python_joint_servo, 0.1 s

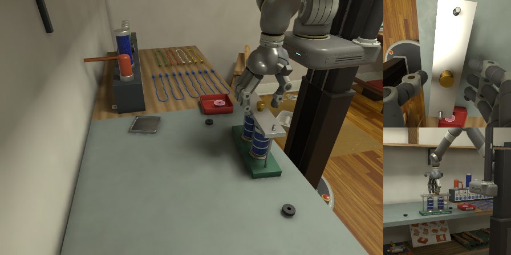R joints -77 30 -43 115 15 53 5, 425 315 189, 0 0 -100, 100 -4 0, 70, tips 0 -47 176, 30 46 178, 0 46 178, -30 46 178. Torso joints 870. Base. Camera 781 907 548, -19 -81 -56, -97 23 -1
arm.servo_j([-1.337, 0.528, -0.752, 2.006, 0.257, 0.929, 0.084])
arm.gripper.move(0.070)
arm.move_thumb(0.000, -0.047, 0.176)
arm.move_index(0.030, 0.046, 0.178)
arm.move_middle(0.000, 0.046, 0.178)
arm.move_ring(-0.030, 0.046, 0.178)
torso.move(0.870)
base.move(0.000, 0.000, 0.000)

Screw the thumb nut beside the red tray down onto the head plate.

arm.servo_j([-1.241, 0.449, -0.692, 2.009, 0.140, 0.949, -0.205])
arm.gripper.move(0.071)
arm.move_thumb(0.000, -0.049, 0.176)
